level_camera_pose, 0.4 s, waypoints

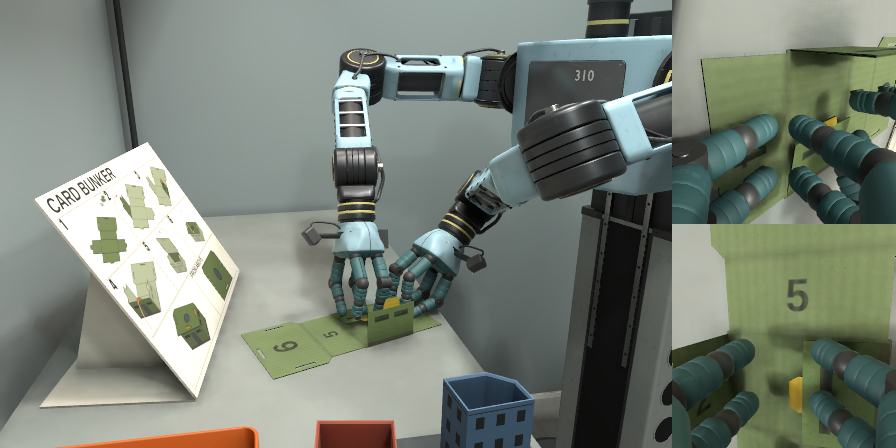R 29 371 756, 1 93 -37, -43 34 83, 32, tips 19 -25 131, 19 24 131, -19 24 131, -19 -24 131. L 102 382 794, -62 72 -32, -63 -70 -34, 6, tips 19 10 131, 19 -11 132, -19 -12 132, -19 11 131. Base. Camera 1204, -1 29 96, 100 2 0
R507593439501593463457534583032t500500500i500500500m500500500r500500500 L526596449438572468437430466006t500500500i500500500m500500500r500500500 B500500500

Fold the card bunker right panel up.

R508593438501593462457534583032t500499500i500501500m500501501 L526596448439572468436431466011i500494501m500496501
